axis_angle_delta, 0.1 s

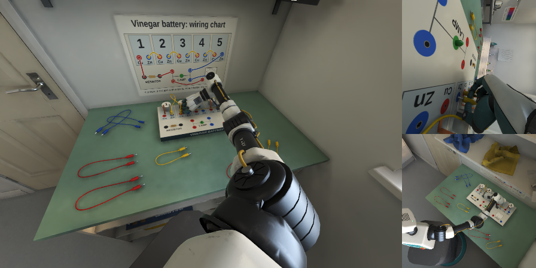R 549 -519 906, 77 14 -62, -17 98 0, 2, tips 18 34 106, 20 56 108, 7 45 63, -10 43 56, -22 42 51. Base. Head -50 45. Camera 75 -69 1403, 40 -54 -74, -77 -64 5

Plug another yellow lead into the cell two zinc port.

position: -0.6 -0.3 0.1; gripper: 0.0; thumb: 0.1 0.8 -0.3; index: 0.1 -0.8 -0.4; middle: 0.0 -0.1 0.1; ring: 0.0 0.0 0.0; little: 0.0 0.0 0.0
base: 0.0 0.0 0.0
